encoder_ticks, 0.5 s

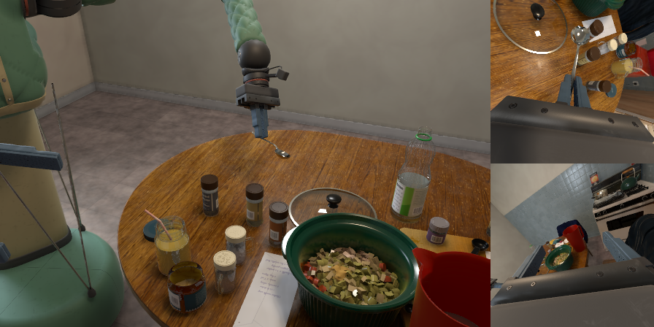R joints 76 44 -78 101 39 -11 -126, 932 -42 405, 66 74 -8, 72 -66 -22, 110. L joints 67 97 -89 122 -96 31 26, 602 540 173, 55 -32 -77, -9 -94 33, 8. Torso joints 617. Camera 1339 -67 652, -69 52 -51, 60 80 -1
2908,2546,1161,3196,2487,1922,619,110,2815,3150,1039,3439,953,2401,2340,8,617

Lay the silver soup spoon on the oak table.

2910,2545,1159,3194,2488,1923,620,110,2775,3202,932,3440,788,2269,2199,0,616
